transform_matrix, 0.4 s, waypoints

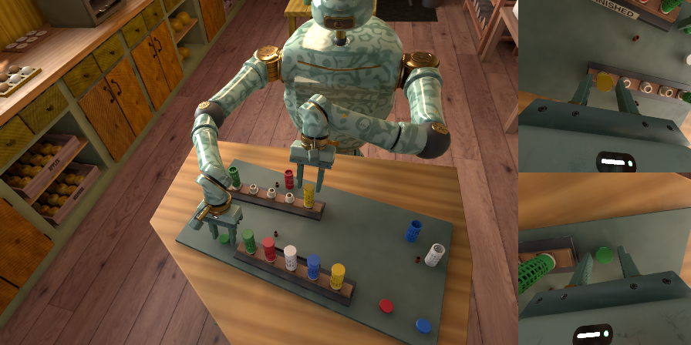R 695 -226 30, 17 -1 -99, -7 -100 0, 46. L 533 -15 121, 34 -2 -94, -6 -100 0, 42. Base. Camera 1092 89 808, -62 -27 -74, -29 95 -11
right matrix: 0.983 -0.066 0.171 0.695 -0.066 -0.998 -0.010 -0.226 0.172 -0.001 -0.985 0.030; gripper: 0.046
left matrix: 0.939 -0.064 0.339 0.533 -0.062 -0.998 -0.017 -0.015 0.340 -0.005 -0.941 0.121; gripper: 0.042
base: 0.000 0.000 0.000

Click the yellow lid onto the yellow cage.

right matrix: 0.983 -0.066 0.171 0.695 -0.066 -0.998 -0.011 -0.226 0.172 -0.001 -0.985 0.030
left matrix: 0.939 -0.064 0.337 0.533 -0.062 -0.998 -0.016 -0.015 0.338 -0.005 -0.941 0.121; gripper: 0.021
